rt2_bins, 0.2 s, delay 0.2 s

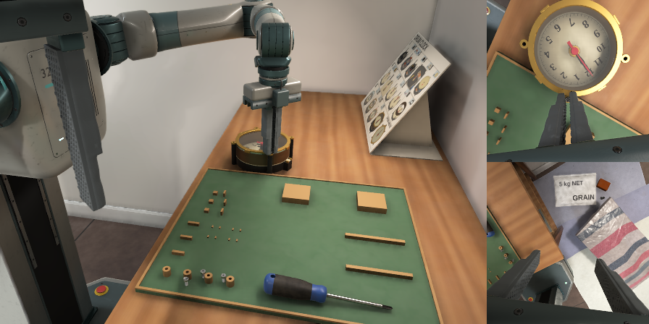R 428 -487 347, 0 0 -100, -58 -81 0, 92. L 509 183 80, -1 0 -100, 77 64 -1, 7. Base. Camera 626 -665 508, -19 86 -48, 98 21 0

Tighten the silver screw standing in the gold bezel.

0 128 128 128 128 128 128 72 128 128 128 127 128 128 221 128 128 128
